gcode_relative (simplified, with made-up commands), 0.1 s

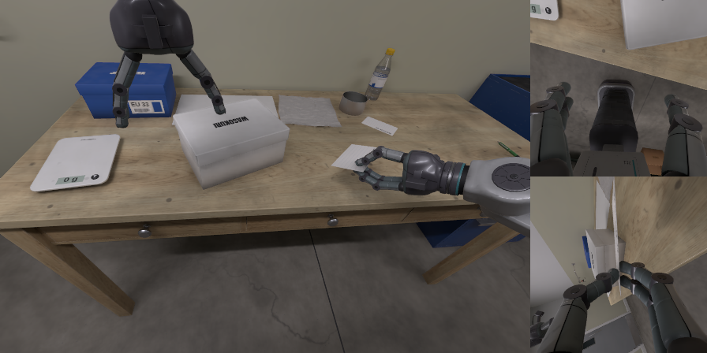R 494 -391 136, 80 43 -42, -37 -20 -91, 0, tips 0 -7 145, 12 7 146, -12 7 146. L 565 -10 277, 0 0 -100, 0 -100 0, 126, tips 0 75 145, 12 -74 147, -12 -74 147. Camera 208 -32 469, 65 -27 -71, -32 -95 7

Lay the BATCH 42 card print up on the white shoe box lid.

T1 G91 G1 X5.7 Y7.3 Z10.4 A0.1 B0.2 C0.5 S0.0
T2 G91 G1 X-0.4 Y0.1 Z0.2
